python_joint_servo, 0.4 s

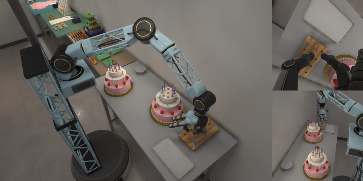R joints 28 70 -43 75 -130 -59 -26, 547 -612 142, -5 7 -100, -58 81 9, 19, tips 0 -22 175, 30 124 157, 0 20 178, -30 122 159. Torso joints 766. Camera 21 -992 1075, 32 65 -69, 86 -50 -8
arm.servo_j([0.481, 1.229, -0.754, 1.314, -2.275, -1.030, -0.451])
arm.gripper.move(0.019)
arm.move_thumb(0.000, -0.022, 0.175)
arm.move_index(0.030, 0.124, 0.157)
arm.move_middle(0.000, 0.020, 0.178)
arm.move_ring(-0.030, 0.122, 0.159)
torso.move(0.766)

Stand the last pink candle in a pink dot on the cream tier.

arm.servo_j([0.484, 1.246, -0.748, 1.310, -2.266, -1.017, -0.453])
arm.move_middle(0.000, 0.021, 0.178)
arm.move_ring(-0.030, 0.125, 0.156)
